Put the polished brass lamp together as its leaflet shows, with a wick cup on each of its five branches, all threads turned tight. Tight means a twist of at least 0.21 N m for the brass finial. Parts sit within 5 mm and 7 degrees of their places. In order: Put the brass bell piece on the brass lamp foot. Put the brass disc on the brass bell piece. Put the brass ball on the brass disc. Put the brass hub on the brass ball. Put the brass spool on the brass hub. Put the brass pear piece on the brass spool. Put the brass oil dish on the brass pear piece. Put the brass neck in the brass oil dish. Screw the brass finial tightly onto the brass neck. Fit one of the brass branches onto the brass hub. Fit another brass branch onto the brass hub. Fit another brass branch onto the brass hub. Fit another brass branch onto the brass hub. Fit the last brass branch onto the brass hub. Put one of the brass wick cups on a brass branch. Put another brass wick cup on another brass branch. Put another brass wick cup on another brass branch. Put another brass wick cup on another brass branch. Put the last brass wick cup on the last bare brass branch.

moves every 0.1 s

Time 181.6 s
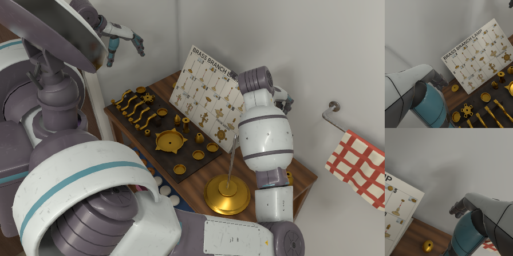C548 R566709456500600499584501555119t521486652i530630654m506630655e551703338 L431700533500600500417500444119t521513652i530370654m506370654e331707468

hold
Ri499500500m500498500
Ri497500500m500476498
Ri494500500m501446482
Ri493500499m502434454
Rm502454449
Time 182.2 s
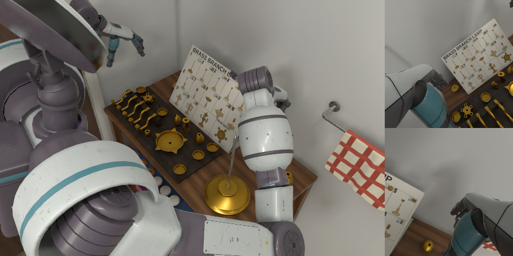C548 R566709456500600499583501555094t521486652i524628654m507573633e551703338 L431700533500600500417500444119t521513652i530370654m506370654e331707468

Rm502481465
hold
Rm500498492
Rm500500494
R503504496501501501500m500500496 L503505495500497500500
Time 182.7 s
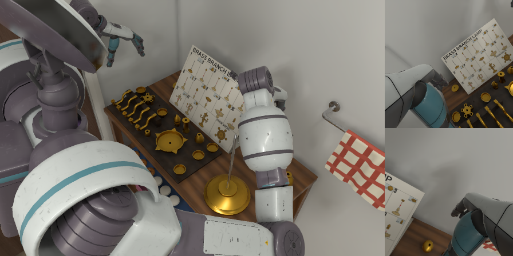C548 R566709456500600499583501555083t521486652i522626654m508554594e551703338 L431700533500600500417500444119t521513652i530370654m506370654e331707468

R508511490503502502500t500502500i500502499 L508514488499493499500
R513518485505503503500t500501500i500504499 L512522481498488498500
R516522482507504503500t500504501i499500500 L515526476498485498500
R514521484507504503500t500501500i500502499 L517527473498484498500
R509515489505503502500t500502501i500499500 L518527473498483497500
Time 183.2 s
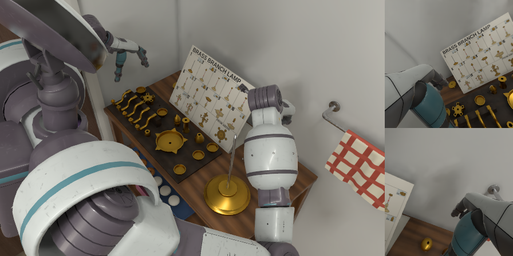C548 R572718449495600508586500550079t522490653i521625654m508554593e548710326 L438711523503600497431500427119t521513652i530370654m506370654e333716459

R506510494503502501500t500502501 L519527473498483497500
R505509495503502501500t500503501i500502500 L520528472498483497500
R505510494503502502500i500503499 L523528469498483497500
R505509493503502502500t500509502i500494501m500500498 L526527467499484497500
R506509493503502501500t499500500i500499500m500500499 L530525467499485497500
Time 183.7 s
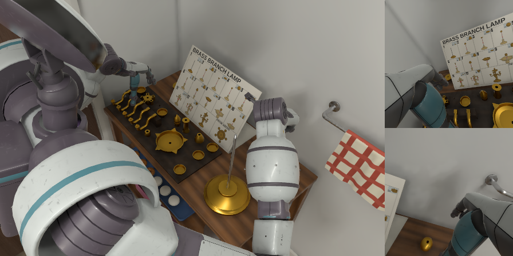C548 R575723446492599514588500547073t522494654i522621655m508554593e545713319 L450726507510599496458500409119t521514652i530370654m506370654e342729444

R506509494503502501500t500502499i500498499m500500501 L534523469499486497500
R506509495503502501500i500499499m500500501 L539517476499488497500
R505510495503502501500t500502499i499497499e496503488 L545511486499490498500
R506509494503502501500t500504500i500495500e497503487 L548503499499492499500
R506510494504502502500t500505500i500496500e495504488 L548496512500493499500
